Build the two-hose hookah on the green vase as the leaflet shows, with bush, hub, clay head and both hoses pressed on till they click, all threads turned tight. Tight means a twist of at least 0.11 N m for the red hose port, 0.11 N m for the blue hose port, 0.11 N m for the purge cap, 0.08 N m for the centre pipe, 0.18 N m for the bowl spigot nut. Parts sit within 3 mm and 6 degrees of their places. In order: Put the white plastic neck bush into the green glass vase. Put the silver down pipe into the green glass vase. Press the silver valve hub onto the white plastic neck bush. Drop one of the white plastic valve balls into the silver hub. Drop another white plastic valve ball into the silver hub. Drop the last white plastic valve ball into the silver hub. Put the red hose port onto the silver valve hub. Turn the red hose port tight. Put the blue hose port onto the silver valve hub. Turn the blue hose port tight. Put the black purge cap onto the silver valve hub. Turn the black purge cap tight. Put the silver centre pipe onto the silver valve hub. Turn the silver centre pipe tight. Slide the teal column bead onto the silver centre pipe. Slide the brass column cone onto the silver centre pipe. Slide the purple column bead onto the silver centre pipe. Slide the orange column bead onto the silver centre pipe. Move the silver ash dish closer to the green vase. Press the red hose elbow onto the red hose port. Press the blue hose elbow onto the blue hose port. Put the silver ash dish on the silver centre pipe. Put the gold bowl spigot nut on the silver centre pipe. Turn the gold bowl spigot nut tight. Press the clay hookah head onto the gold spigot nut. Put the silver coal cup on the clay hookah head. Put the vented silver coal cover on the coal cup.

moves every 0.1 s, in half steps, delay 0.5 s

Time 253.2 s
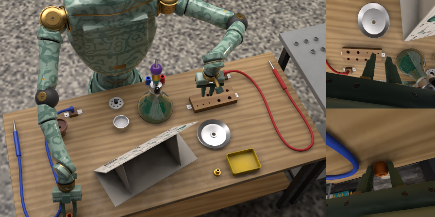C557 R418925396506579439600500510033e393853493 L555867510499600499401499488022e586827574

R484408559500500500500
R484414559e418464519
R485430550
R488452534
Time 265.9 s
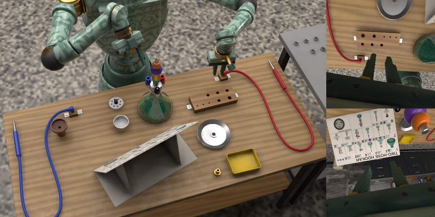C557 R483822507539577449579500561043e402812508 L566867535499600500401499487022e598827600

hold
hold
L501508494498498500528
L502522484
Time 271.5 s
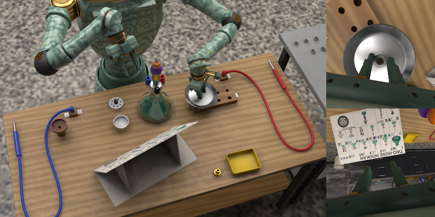C557 R480822503539577449579500561043e399812505 L554908544520598491462499407031e589851607

L494530517500484498500
L499514506500494498500
L500502502500498500500
hold
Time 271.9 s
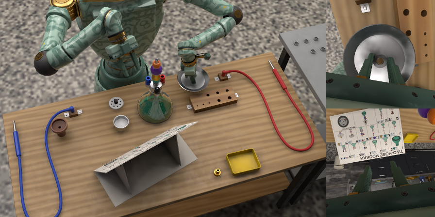C557 R480822503539577449579500561043e399812505 L547914567524597500498500400031e589853613

hold
L500508500
L500516500
L498520500
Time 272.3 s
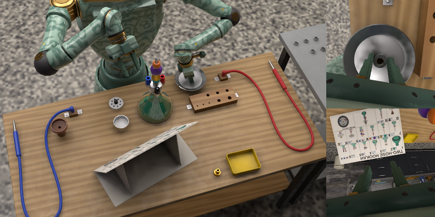C557 R480822503539577449579500561043e399812505 L546920571526597502510500400031e588855614

L498522500
L500518500
L500510500
L500504502
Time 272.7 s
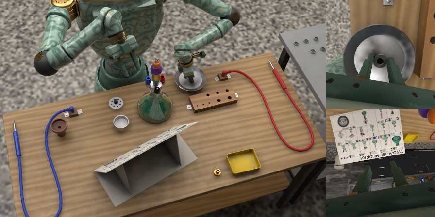C557 R480822503539577449579500561043e399812505 L546921571526597503510500401031e587856614

L500502502
hold
hold
L500504502500500500511
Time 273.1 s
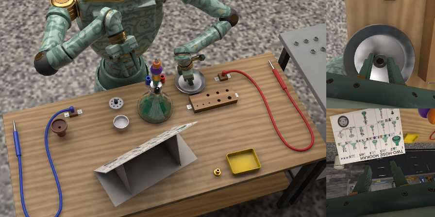C557 R480822503539577449579500561043e399812505 L546926570526597503510500401031e586858614

hold
hold
hold
R496496499 L498496500
R485492496 L494484499
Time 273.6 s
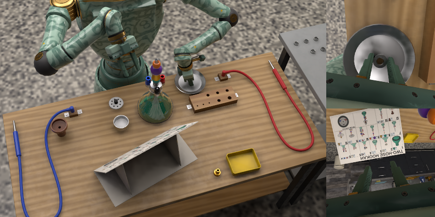C557 R480822503539577449579500561043e399812505 L546926570526597503510500401036e586858614

R467484492 L501460492
R444474485 L520438479
R425466479 L544426464
R410458473e420498520 L567426451
R402454472e419500526 L582432443
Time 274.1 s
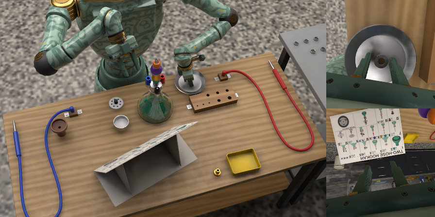C557 R479822503539577449579500561043e397812505 L546925570525597503510500401042e586858614

R400454470 L587436441
R406456471 L589438441
R418462476 L591440438500498498500
R437472482 L590446443
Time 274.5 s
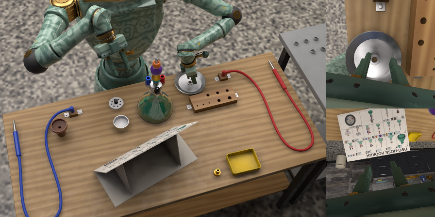C557 R466815499539576449579500561043e383811508 L552912564525597502510500400042e592848613

R460482489 L580452448
R479490495 L564462460
R492496497 L539476475
L521488487
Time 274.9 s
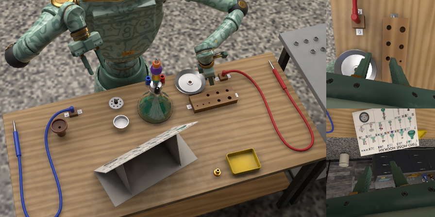C557 R445806492540576449579500561043e366810515 L572897551525597503510500401042e595839612

hold
hold
hold
hold
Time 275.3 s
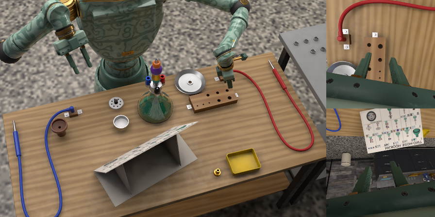C557 R437802490539576449579500561043e363810517 L588888541525597503511500401042e595836608

hold
R500498500
hold
hold
hold
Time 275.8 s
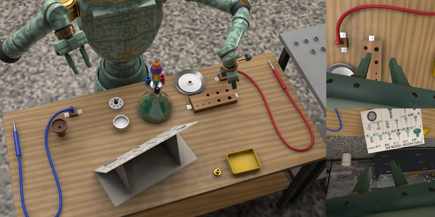C557 R437802490539576449579500561043e363810517 L589887540526597502511500401042e595836608

R498494502 L500494502
R499482504e490470513 L500482502e498480502
R499464504e483446522 L500464500498500500500e497460504
R497450506e485438524 L498450502e496450502
R499446504e490440519 L498446502e496450502
R500450498e494444515 L500450500e496450500
R500458498e496454513 L500460500e496456500
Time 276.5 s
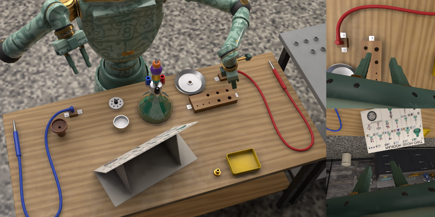C557 R437800489539577449579500561043e362807518 L590885540526597503510500401042e595834608

R500464500e495460511 L500464500e496460500
R500466500e495460511 L500466502e496462500
R500474498e495466511 L500474500e494466501
Re495480507 L500490500502500500500e496478499
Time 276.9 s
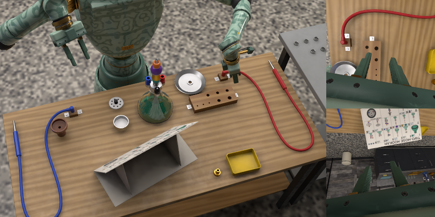C557 R437789490539576449579500561043e360793522 L589874540526597502510499401042e594823609

R500500500
hold
hold
R500496502500500500500
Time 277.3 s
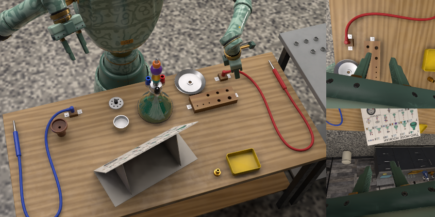C557 R437782490539576449579500561043e359785525 L590867540526597502510499401042e593815609

hold
B495504500
B486511501
B478517501
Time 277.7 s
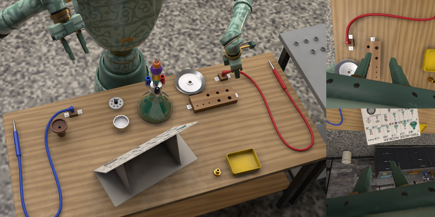C557 R437782489539576449579500561043e358784525 L590867540526597503511500401042e593814609

B472522501
B469524501
B469523501
B474520501
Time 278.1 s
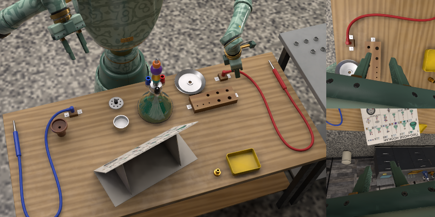C557 R438783491539577449579500561043e360784528 L591867542526596503511500401042e594814612

B482515500
B491507500
hold
L495498495500500500500
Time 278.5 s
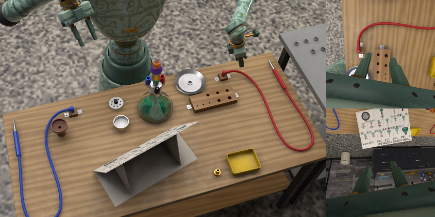C557 R445782508539576449579500561043e366784543 L597867559526597503511500401042e600814628

L498498500
hold
R500498504
hold
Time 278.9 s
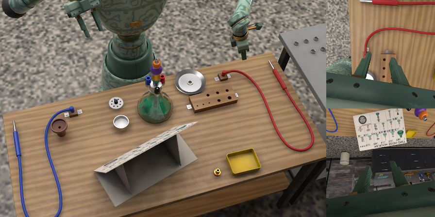C557 R447782514539576449579500561043e368784549 L599867565526597503511500401042e602814634

hold
hold
hold
L499508506500490498500
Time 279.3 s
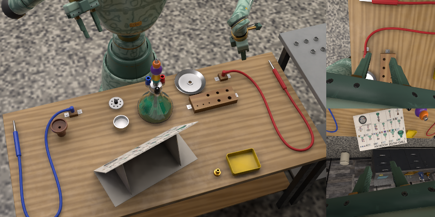C557 R447782514539576449579500561043e368784549 L599867565526597502511499401042e602814634

L495518511500476496500
L492536521501456494500
L492552531503438494500
L486566538505422491500
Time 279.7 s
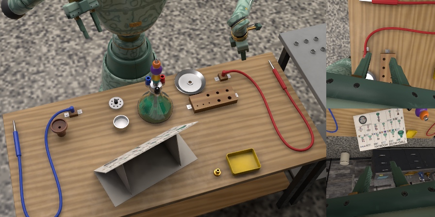C557 R447782514539576449579500561043e368784549 L599867565526597502511500401042e602814634

L483574542507408491500
L483574544509404491500
L481568541511404493500
L480558535512404497500
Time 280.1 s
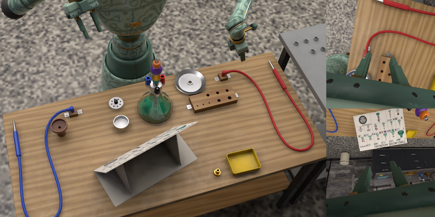C557 R446782514539576449579500561043e368784549 L598875569527595512542500409042e601816633

L481550526512404499500
L482544520512404499500
L482536514510404501500
L483528508509406505500
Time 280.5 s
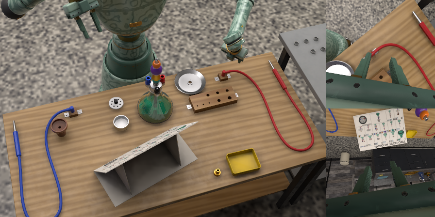C557 R447782514539576449579500561043e368784549 L594890578518593533588501452042e599819629

L486522502509404507500
L487516495507404509500
L489514491505404509500
L491514489503404512500
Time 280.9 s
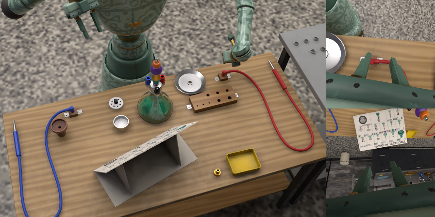C557 R447782514539576449579500561043e368784549 L589902583483588545594501533042e596824625

L493512489501406512500
L497510488499416510500
L499508490497430508500
L499506494497450506500
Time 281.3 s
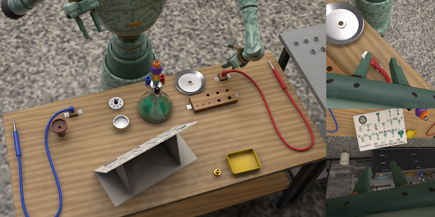C557 R447782514539576449579500561043e368784549 L586906582450583525546501589042e597826630

L500504496497470504500
L500500498496486502500
hold
hold
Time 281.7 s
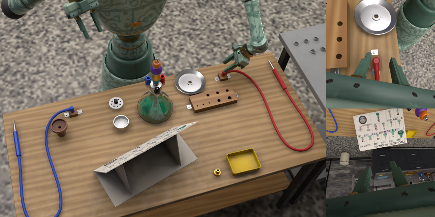C557 R447782514539576449579500561043e368784549 L586909579438578489483501599042e600825643

hold
L500508498
L502518496
L502530496502502498500
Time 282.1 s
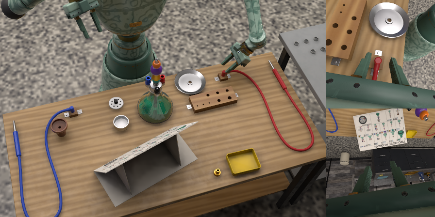C557 R447782514539576449579500561043e368784549 L586909579439576478469502595042e600825646

L502536498
L500532498500500500500
L500524500
L500514500
L500508500
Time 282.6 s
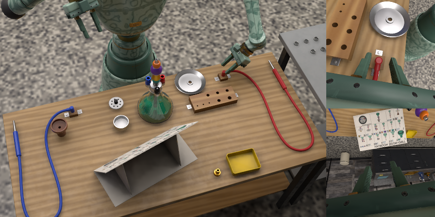C557 R447782514539576449579500561043e368784549 L586912578439576479469502595042e599828644

hold
L500500500500500500460
L500500500500500500460
L500498500500500500460
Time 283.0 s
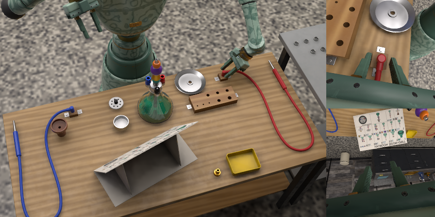C557 R447782514539576449579500561043e368784549 L586919578439576479470502595042e597832641

L498498500500500500482
hold
L500488502
L500472502
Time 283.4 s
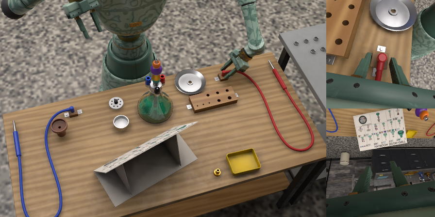C557 R447782514539576449579500561043e368784549 L586919578439576479470502595027e596832641

L500448502
L502430504
L502420504500500500500
L502416504
